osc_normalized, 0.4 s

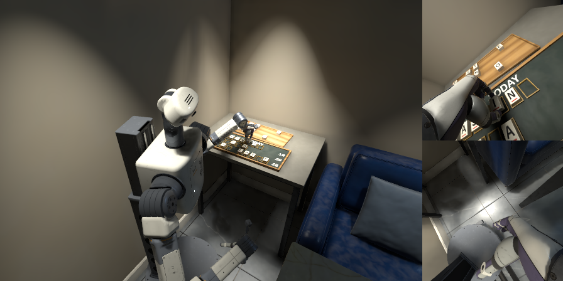R 285 -30 622, -74 26 -62, 68 25 -70, 96, tips 15 -12 123, 21 106 124, 4 106 125, -13 107 122, -28 104 102. L 281 672 812, 1 2 -100, -38 -92 -2, 19, tips 15 -23 124, 15 -68 125, 6 -45 63, -10 -42 57, -22 -41 51. Base. Camera 371 -681 1672, -21 81 -54, 97 24 -2

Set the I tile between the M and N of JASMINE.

[0.000, 0.000, 0.000, 0.000, 0.000, 0.000, -1.00, 0.000, 0.000, 0.000, 0.000, 0.000, 0.000, 0.000, 0.000, 0.000, 0.000, 0.000, 0.000, 0.000, 0.000, 0.000, -0.007, 0.001, -0.040, 0.006, 0.008, 0.052, 0.92, 0.000, 0.000, 0.000, 0.000, 0.000, 0.000, 0.000, 0.000, 0.000, 0.000, 0.000, 0.000, 0.000, 0.000, 0.000, 0.000, 0.000, 0.000]
